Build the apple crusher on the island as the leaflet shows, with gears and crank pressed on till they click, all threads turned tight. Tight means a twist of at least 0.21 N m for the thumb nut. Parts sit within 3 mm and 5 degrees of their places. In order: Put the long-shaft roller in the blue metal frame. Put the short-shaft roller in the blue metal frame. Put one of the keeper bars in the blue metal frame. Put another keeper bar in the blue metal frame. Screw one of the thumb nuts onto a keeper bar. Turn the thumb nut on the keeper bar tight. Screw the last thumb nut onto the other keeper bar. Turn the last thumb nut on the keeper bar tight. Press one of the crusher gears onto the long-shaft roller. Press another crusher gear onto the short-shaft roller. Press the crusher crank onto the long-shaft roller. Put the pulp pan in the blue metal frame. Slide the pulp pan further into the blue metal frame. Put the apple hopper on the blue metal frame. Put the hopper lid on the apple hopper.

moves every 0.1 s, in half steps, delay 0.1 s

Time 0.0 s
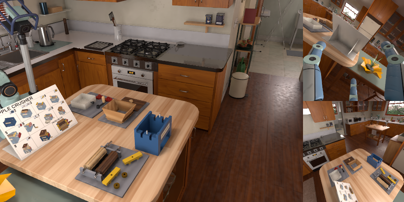C530 R209679566597507476476496403142t500418647i571541647m429541647e201619625

hold
R500496500
R500484500e498486501
R500470500e498468501
R502456499e498458501
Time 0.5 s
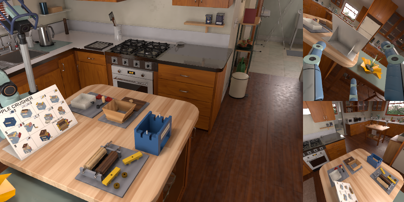C530 R209675566597507476476496403142t500418647i571541647m429541647e201616625

R502448499e502456506
R500448500e502456506
R500456500e498458501
R502460499e497458500
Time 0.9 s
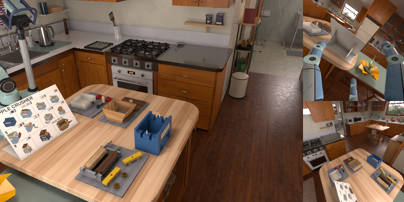C530 R209665566597507476476496403142t500418647i571541647m429541647e201609626

R502458499499500498500e497456500
R500458500e494456499
R500458500e496454501
R500460500e494454499
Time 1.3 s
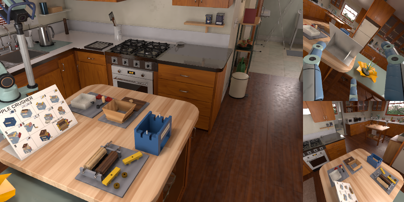C530 R209655566597506476476496403142t500418647i571541647m429541647e200597627

R500464500e492454499
R500474500501500502500e487456495
R497488500e488470496
hold
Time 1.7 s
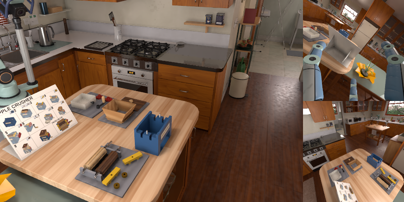C530 R209649566597506476476496403142t500418647i571541647m429541647e199589626

hold
hold
hold
R506498498501498502500t500501500i499500500m501500500
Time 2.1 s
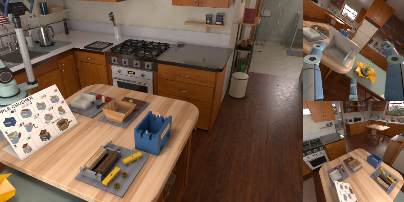C530 R208649567597507476476496403142t500418647i571541647m429541647e198588626

R514498495505492511500t500512500i490494500m510494500
R523496494512484524500
R534494493516476537500t500511499i491495499m509495499
R545492491517474552500t500507499i491495499m509495499
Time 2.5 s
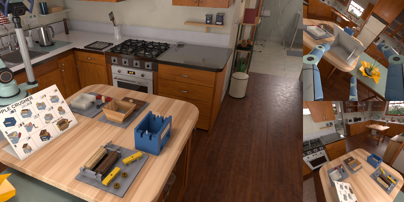C530 R212649566597520485485500401126t500429647i561535647m439535647e201587627

R551490489513474560500t500506500i490495500m510495500
R555490491507474566500t500505500i490494500m510494500
R559492493499476569500t500506500i489494500m511494500
R564492494492474569500t500507500i490494500m510494500
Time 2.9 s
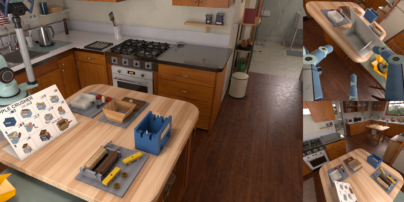C530 R223649564579562506503506400104t500437647i551529647m449529647e212584632

R574492497484470565500t500508500i496497500m504497500
R582494499478468559500t500508500i496497500m504497500
R589494501469464553500t500508500
R591494504461464549500t500499500i495497500m505497500
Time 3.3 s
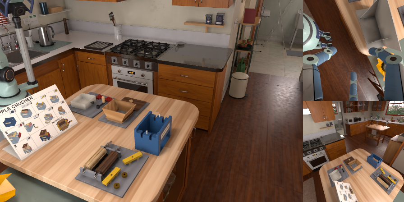C530 R238649563539592510525500403087t500446646i544525647m456525647e223581642

R585494509453468538500t500511499i481489496m519489496
R577496512451472527500t500505500i494497500m506497500
R558498513455478517500t500518498i485491497m516491497
R539498510464486508500t500498501i510506502m490506502
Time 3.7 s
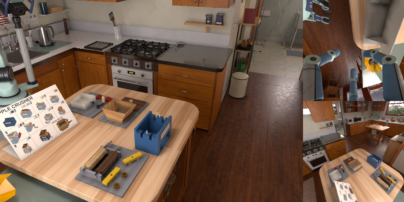C530 R256648564512597480551476417062t500456646i532518645m468518645e222580660

R520500503480492502500m490506501
R506500501t500492501
hold
hold
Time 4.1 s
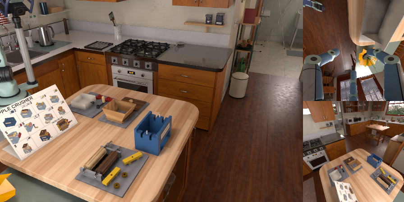C530 R259648565512595471554469422078t500452647i540523647m460523647e220580664

hold
B500501503
B501502509
B501503517
B501505524
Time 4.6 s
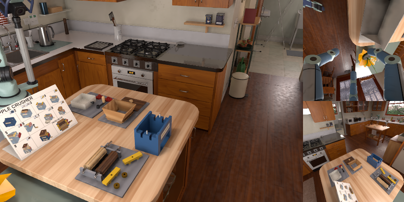C530 R261648566513595472555469422079t500452647i541524647m459524646e221580665

B501506530
R501500502 B502507537
B502508543
B503510549
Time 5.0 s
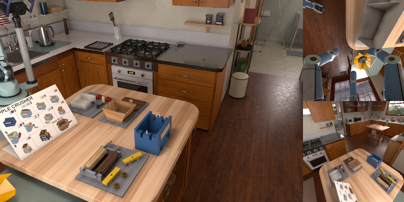C530 R270648571515595473561470427079t500452647i541524647m459524646e222580666

B503511554
B503512559
B503513565
B503514568
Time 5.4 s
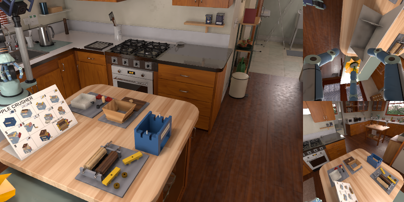C530 R287648583519595476572470438079t500452647i541524647m459524646e224580669

B503515572
B503515576
B503516578
B503517581
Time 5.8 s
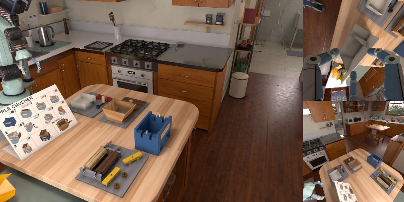C530 R307648603524595480584470455079t500452647i541524647m459524646e227580673

B504517582
B504517584
B504517585
B503517585
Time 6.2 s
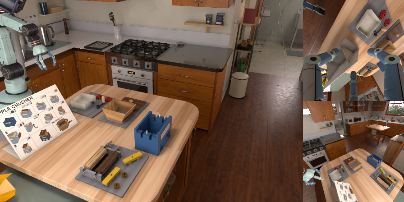C530 R325648634528595488593470480079t500452647i541524647m459524646e228580681

B503517585
B503517583
B504516581
B504516580
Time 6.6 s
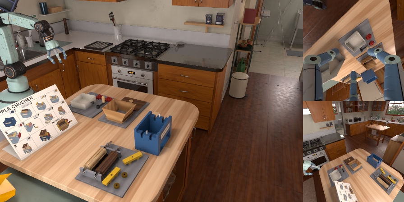C530 R333648666531595495595470504079t500452647i541524647m459524646e228580687

B503515577
B503515574
B503514570
B503514566
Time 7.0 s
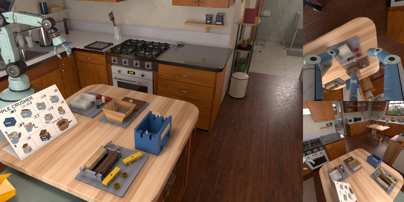C530 R333648692531595501592470523079t500452647i541524647m459524646e227580691

B503512560
B503511556
B502510551
B502509545
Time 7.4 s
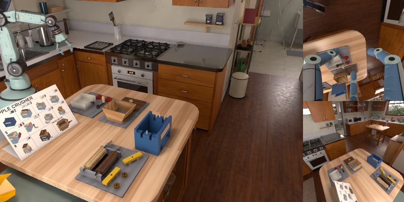C530 R328648719530595508586470542079t500452647i541524647m459524646e224580695

B502508538
B502506532
B501505525
B501504519
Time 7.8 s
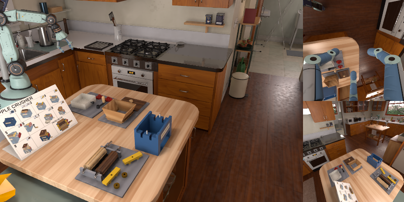C530 R324648731529595511581470550079t500452647i541524647m459524646e223580697

B501503512
hold
B502501499
B506502496
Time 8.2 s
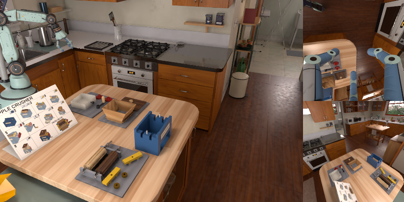C530 R322648736529595512579470553079t500452647i541524647m459524646e222580698

B512505493
B517508489
B522511486
B528513483
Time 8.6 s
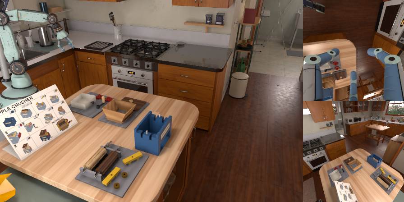C530 R324648738529595512580469552079t500452647i541524647m459524646e224580703

B532514480
B536516477
B540518475
B545520472
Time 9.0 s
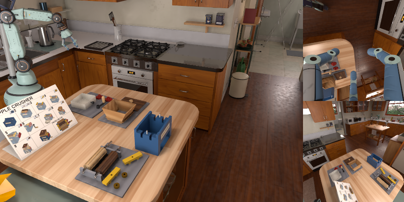C530 R332648748530595510583469546079t500452647i541524647m459524646e230580722

B548521470
B553523467
B555524466
B558525464
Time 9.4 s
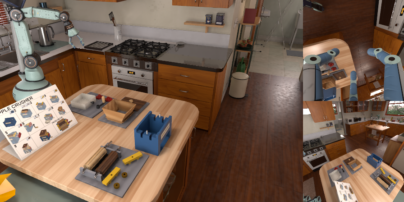C530 R342648759530595507587469539079t500452647i541524647m459524646e238580738

B561527462
B563527460
B564528460
B566528459
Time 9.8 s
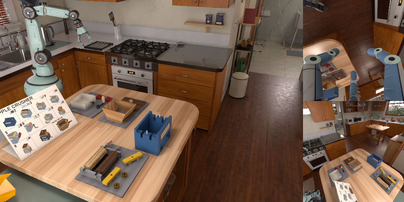C530 R358648773531595504591469529079t500452647i541524647m459524646e252580764

B568529458
B568529458
B568529457
B568529457
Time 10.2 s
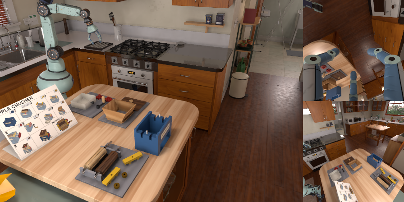C530 R380648787531595499594469516079t500452647i541524647m459524646e276580797

B568529457
B568529458
B566528459
B563527461
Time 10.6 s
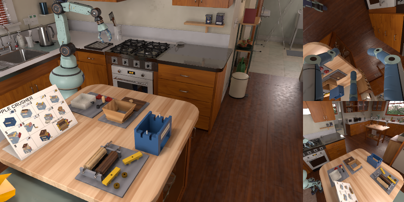C530 R399648796531595496595469505079t500452647i541524647m459524646e294580815

B561527462
B559526463
B557525464
B553523467
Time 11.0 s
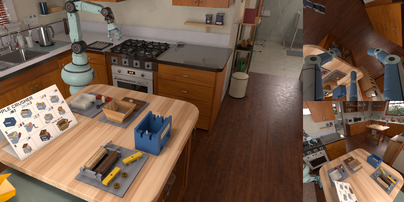C530 R421648804530595492595469493079t500452647i541524647m459524646e322580838

B550522469
B546520471
B542518474
B537517477
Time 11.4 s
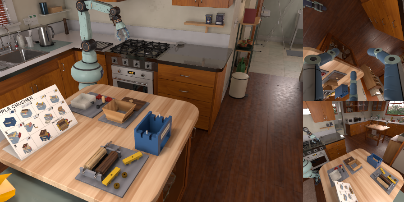C530 R436648807529595489594470485079t500452647i541524647m459524646e337580847

B532515479
B528513482
B523511485
B518508488
